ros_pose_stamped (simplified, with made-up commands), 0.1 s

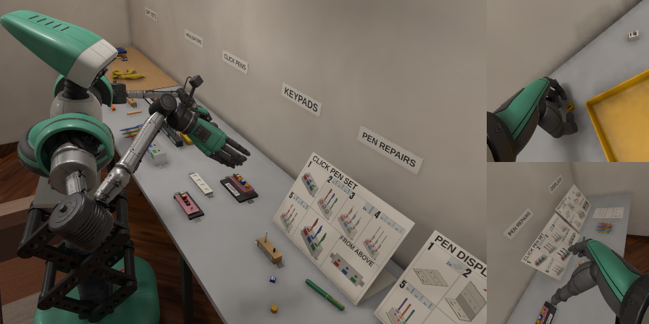R 477 -291 408, 66 46 -59, 43 -88 -20, 96, tips 15 -12 123, 21 106 124, 4 106 125, -13 107 122, -28 104 102. L 566 580 4, -2 1 -100, -95 -30 2, 17, tips 17 -24 107, 17 -69 107, 6 -44 74, -10 -40 66, -21 -39 59. Base. Camera 223 -1138 919, 27 79 -54, 95 -29 6
right_pose: {position: {x: 0.4774, y: -0.2912, z: 0.4081}, orientation: {x: -0.877, y: -0.158, z: -0.412, w: 0.189}}
right_gripper: {position: 0.0960}
right_thumb: {thumb_x: 0.0149, thumb_y: -0.0120, thumb_z: 0.1231}
right_index: {index_x: 0.0211, index_y: 0.1056, index_z: 0.1242}
right_middle: {middle_x: 0.0039, middle_y: 0.1063, middle_z: 0.1253}
right_ring: {ring_x: -0.0125, ring_y: 0.1067, ring_z: 0.1216}
right_little: {little_x: -0.0281, little_y: 0.1044, little_z: 0.1022}
left_pose: {position: {x: 0.5663, y: 0.5801, z: 0.0039}, orientation: {x: 0.805, y: -0.593, z: -0.011, w: 0.001}}
left_gripper: {position: 0.0173}
left_thumb: {thumb_x: 0.0167, thumb_y: -0.0242, thumb_z: 0.1065}
left_index: {index_x: 0.0172, index_y: -0.0694, index_z: 0.1072}
left_middle: {middle_x: 0.0065, middle_y: -0.0436, middle_z: 0.0738}
left_ring: {ring_x: -0.0096, ring_y: -0.0401, ring_z: 0.0656}
left_little: {little_x: -0.0210, little_y: -0.0386, little_z: 0.0594}
base: {forward: 0.0000, left: 0.0000, turn_left: 0.000}

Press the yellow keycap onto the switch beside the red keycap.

right_pose: {position: {x: 0.4771, y: -0.2913, z: 0.4083}, orientation: {x: -0.877, y: -0.158, z: -0.412, w: 0.189}}
left_pose: {position: {x: 0.5665, y: 0.5799, z: 0.0039}, orientation: {x: 0.806, y: -0.592, z: -0.011, w: 0.001}}
left_gripper: {position: 0.0178}
left_thumb: {thumb_x: 0.0162, thumb_y: -0.0239, thumb_z: 0.1065}
left_index: {index_x: 0.0172, index_y: -0.0694, index_z: 0.1071}
left_middle: {middle_x: 0.0065, middle_y: -0.0440, middle_z: 0.0735}
left_ring: {ring_x: -0.0097, ring_y: -0.0402, ring_z: 0.0657}
left_little: {little_x: -0.0214, little_y: -0.0388, little_z: 0.0586}
base: {forward: -0.0001, left: 0.0001, turn_left: 0.000}
